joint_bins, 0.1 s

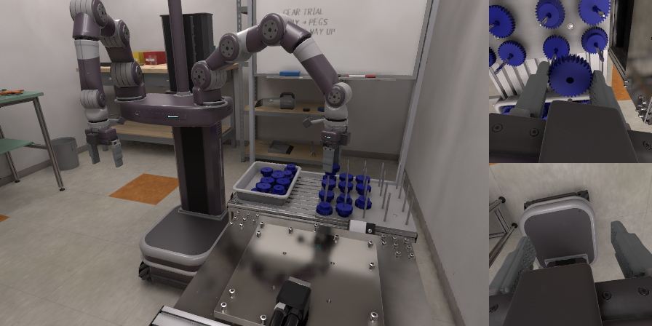R joints -17 18 39 113 0 10 16, 333 -106 131, 0 0 -100, 0 -100 0, 94. L joints 75 53 7 78 0 41 -4, 183 664 148, 0 0 -100, 95 -32 0, 50. Torso joints 578. Base. Camera 1087 691 524, -87 -31 -39, -33 94 -2

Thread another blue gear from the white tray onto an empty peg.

128 128 128 128 128 128 128 255 128 128 128 127 129 128 128 115 128 128 128 128
